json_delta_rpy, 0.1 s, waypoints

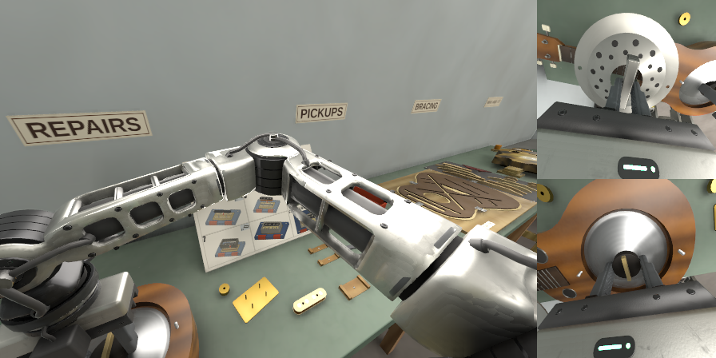R 347 84 96, 0 0 -100, -14 -99 0, 45. L 377 316 171, 0 0 -100, -12 -99 0, 17. Base. Camera 117 -49 441, 75 -48 -45, -54 -84 0

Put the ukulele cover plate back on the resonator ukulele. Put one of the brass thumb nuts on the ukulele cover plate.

{"right": {"position": {"x": 0.2, "y": -1.0, "z": -1.0}, "rotation": {"roll": 0.0, "pitch": 0.0, "yaw": 0.5}, "grip": 0.56}, "left": {"position": {"x": 0.1, "y": -0.5, "z": 0.6}, "rotation": {"roll": -0.3, "pitch": 0.2, "yaw": 0.1}, "grip": 0.00}, "base": {"forward": 0.9, "left": 0.1, "turn_left": 0.0}}
